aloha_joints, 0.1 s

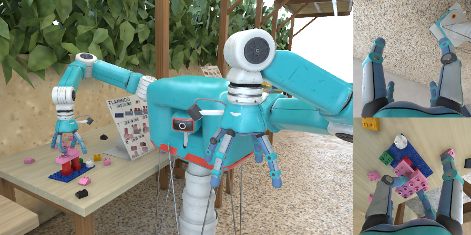R joints 105 80 -105 116 102 -69 26, 423 -323 107, 0 -1 -100, 90 44 -1, 25, tips 0 -19 122, 76 0 121, 0 20 122, -77 0 121. L joints 65 87 -29 103 -76 115 -53, 403 432 274, 0 0 -100, 0 -100 0, 126, tips 0 73 123, 73 0 123, 0 -73 123, -73 0 123. Torso joints 322. Base. Camera 811 675 482, -68 -69 -24, -71 70 1
[1.142, 1.525, -0.503, 1.801, -1.323, 2.015, -0.930, 1.00, 0.000, 0.073, 0.123, 0.073, 0.000, 0.123, 0.000, -0.073, 0.123, -0.073, 0.000, 0.123, 1.836, 1.390, -1.841, 2.032, 1.777, -1.208, 0.453, 0.20, 0.000, -0.019, 0.122, 0.076, 0.000, 0.121, 0.000, 0.020, 0.122, -0.077, 0.000, 0.121, 0.322, 0.000, 0.000, 0.000]

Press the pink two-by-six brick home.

[1.143, 1.524, -0.504, 1.799, -1.324, 2.015, -0.930, 1.00, 0.000, 0.073, 0.123, 0.073, 0.000, 0.123, 0.000, -0.073, 0.123, -0.073, 0.000, 0.123, 1.826, 1.384, -1.843, 2.030, 1.767, -1.198, 0.455, 0.08, 0.000, 0.005, 0.108, 0.076, 0.000, 0.122, 0.000, -0.014, 0.098, -0.076, 0.000, 0.121, 0.322, 0.000, 0.000, 0.000]
